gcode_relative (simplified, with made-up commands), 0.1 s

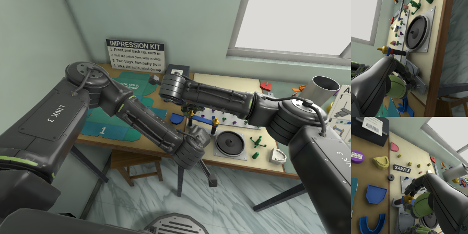R 507 26 95, -2 -4 -100, 86 -51 0, 17, tips 14 32 123, 23 64 125, 6 65 125, -10 41 58, -22 41 52. L 406 -2 26, 28 32 -90, -77 64 -2, 0, tips 10 -39 123, 22 -42 120, 6 -51 124, -10 -41 61, -22 -40 55. Base. Camera 97 12 561, 63 11 -77, 17 -98 0

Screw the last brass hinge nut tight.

T1 G91 G1 X-0.5 Y2.0 Z-0.9 A0.0 B0.0 C0.0 S2.3
T1 M100 (ring) 0.1 0.7 -1.4
T1 M100 (little) -0.4 0.7 -1.0
T2 G91 G1 X0.1 Y0.4 Z0.1
